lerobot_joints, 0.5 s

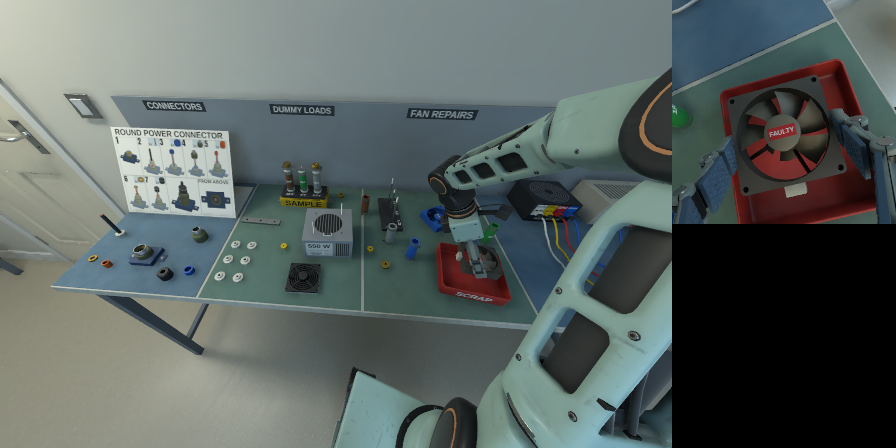R joints 11 26 29 113 -52 63 -50, 478 -53 81, 6 -54 -84, -99 -14 1, 92. Torso joints 303. Camera -6 166 590, 64 27 -72, 38 -92 0
{"j1.pos": 11.0, "j2.pos": 25.7, "j3.pos": 28.6, "j4.pos": 112.9, "j5.pos": -51.6, "j6.pos": 62.8, "j7.pos": -49.8, "grip.pos": 66, "t1.pos": 302.8}

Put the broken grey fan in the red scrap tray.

{"j1.pos": 8.9, "j2.pos": 29.9, "j3.pos": 26.1, "j4.pos": 116.6, "j5.pos": -56.9, "j6.pos": 57.5, "j7.pos": -42.4, "grip.pos": 59, "t1.pos": 302.8}
